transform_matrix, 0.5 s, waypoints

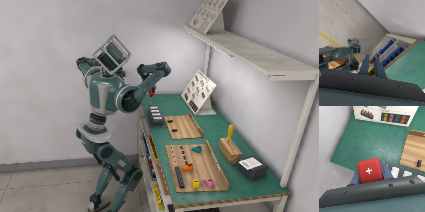R 477 68 218, 58 2 -82, 1 -100 -1, 42. L 318 329 181, 0 0 -100, 100 -3 0, 16. Base. Camera -826 -1495 997, 60 68 -42, 76 -64 5
right matrix: 0.818 0.014 0.575 0.477 0.005 -1.000 0.018 0.068 0.575 -0.012 -0.818 0.218; gripper: 0.042
left matrix: 0.030 1.000 0.001 0.318 1.000 -0.030 -0.004 0.329 -0.004 0.001 -1.000 0.181; gripper: 0.016
base: 0.000 0.000 0.000

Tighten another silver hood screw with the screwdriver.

right matrix: 0.824 0.011 0.566 0.476 0.005 -1.000 0.013 0.067 0.566 -0.008 -0.824 0.211; gripper: 0.032
left matrix: 0.030 1.000 0.000 0.318 1.000 -0.030 -0.004 0.329 -0.004 0.000 -1.000 0.181
